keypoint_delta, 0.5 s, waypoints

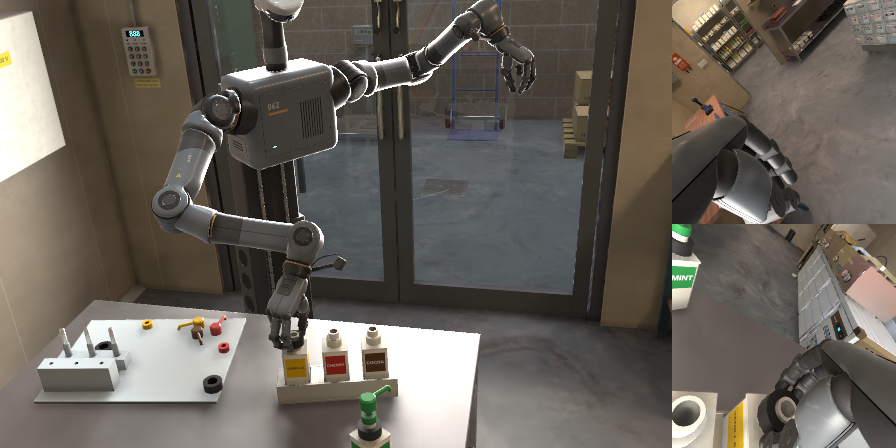R -156 878 1265, 0 100 0, -53 0 -85, 42, tips 18 16 124, 26 76 125, 6 74 124, -14 43 56. L 465 527 1892, 0 100 0, -87 0 49, 5, tips 17 -36 124, 24 -57 125, 6 -57 125, -13 -40 67. Base. Camera 1906, -3 43 90, 100 7 0

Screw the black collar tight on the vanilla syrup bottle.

R500500501433499509567500494t499498500i500503500m500506500r500498509 L499499500496501502504501498t500500500i500500500m500500500r500500500 B500500500
